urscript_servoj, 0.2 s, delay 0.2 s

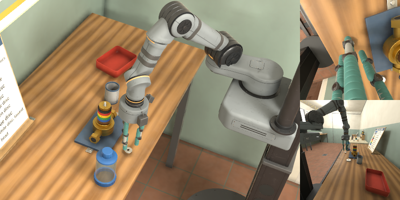R joints -6 -46 45 114 -6 23 -69, 426 290 59, 0 1 -100, 91 42 0, 42. Torso joints 825. Camera 17 1475 1394, 21 -71 -67, -92 -38 12
servoj([-0.1063, -0.8066, 0.7865, 1.9969, -0.0968, 0.4085, -1.2040])
rq_move(172)
set_torso([0.825])

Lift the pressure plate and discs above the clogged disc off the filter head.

servoj([-0.1270, -0.6978, 0.5556, 1.9318, -0.1952, 0.7559, -1.0740])
rq_move(120)
